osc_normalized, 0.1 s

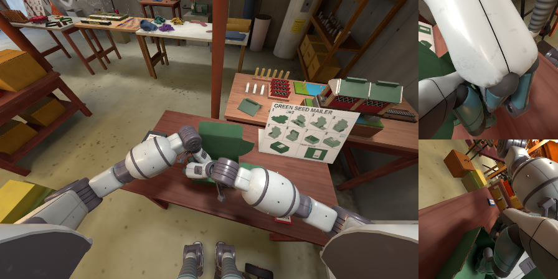R 410 55 78, 46 -3 -89, 11 99 3, 15, tips 24 33 134, 26 83 132, 9 54 93. L 461 77 24, 13 42 -90, 15 89 43, 1, tips 29 -41 133, 28 -71 132, 9 -56 79. Base. Head 0 54. Camera 118 0 745, 59 0 -81, 0 -100 0

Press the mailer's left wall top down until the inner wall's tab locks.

[0.001, -0.001, -0.017, 0.000, 0.000, 0.000, 0.73, 0.000, 0.000, 0.000, 0.000, 0.000, 0.000, 0.000, 0.000, 0.000, 0.000, 0.000, 0.000, 0.000, 0.000, 0.000, 1.00, 0.000, 0.000, 0.000, 0.000, 0.000, 0.000, 0.000, 0.000, 0.000, 0.000, 0.000, 0.000, 0.000, 0.000]
